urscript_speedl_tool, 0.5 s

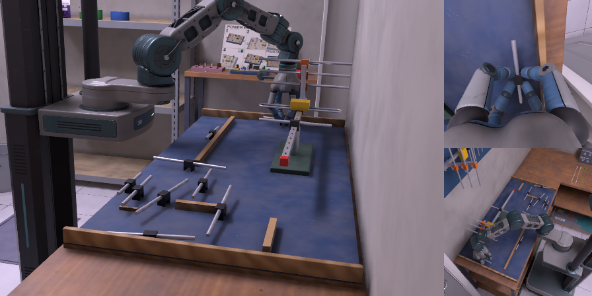R 232 403 1701, 0 100 0, 94 0 35, 25, tips 0 -21 157, 21 0 157, 0 23 158, -20 0 157. Base. Camera 445, 1 29 96, 100 -3 0

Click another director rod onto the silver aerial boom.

speedl(in_tool([0.003, -0.004, -0.021, 0.00, 0.00, 0.00]), a=5)
rq_move(239)
set_thumb([0.000, 0.000, 0.000])
set_index([0.000, 0.000, 0.000])
set_middle([0.000, -0.002, 0.000])
set_ring([0.000, 0.000, 0.000])
set_base([0.000, 0.000, 0.000])
